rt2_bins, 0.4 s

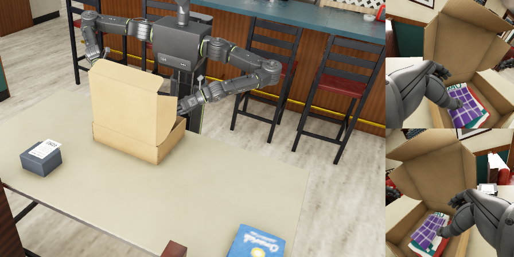R 442 -167 241, -8 81 -58, 100 10 0, 60, tips 13 3 104, 17 75 106, 4 76 105, -10 76 102, -23 77 91. L 452 165 241, -13 -81 -57, -99 16 1, 61, tips 13 -3 104, 17 -76 106, 3 -76 105, -11 -76 102, -23 -77 91. Base. Camera 1625 702 1031, -77 -28 -58, -41 91 9

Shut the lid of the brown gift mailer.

0 126 109 134 127 128 133 65 128 128 128 128 128 128 128 128 128 128 128 128 128 128 128 128 148 133 130 127 124 62 128 128 128 128 128 128 128 128 128 128 128 128 128 128 128 128 128 128
